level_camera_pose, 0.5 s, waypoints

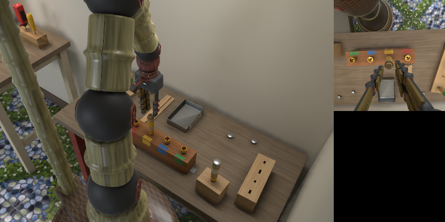R -55 846 828, 0 100 0, -82 0 58, 32. Camera 1871, 1 72 70, 100 -1 0
R486711457500600500418500558032

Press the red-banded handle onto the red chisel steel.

R474709472500600500418500558032
